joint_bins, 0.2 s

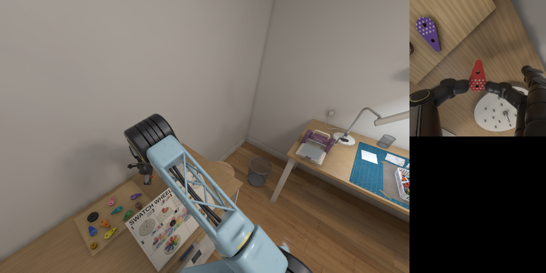R joints -38 60 -10 78 9 39 32, 760 414 865, 9 -1 -100, 99 -10 9, 27, tips 0 -28 158, 30 95 176, 0 23 160, -30 95 176. Torso joints 594. Base. Camera 24 188 1757, 77 -15 -63, -19 -98 0

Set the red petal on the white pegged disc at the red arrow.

150 126 148 130 110 123 66 21 128 128 128 128 128 128 128 128 128 128 128 128 128 128 128 128
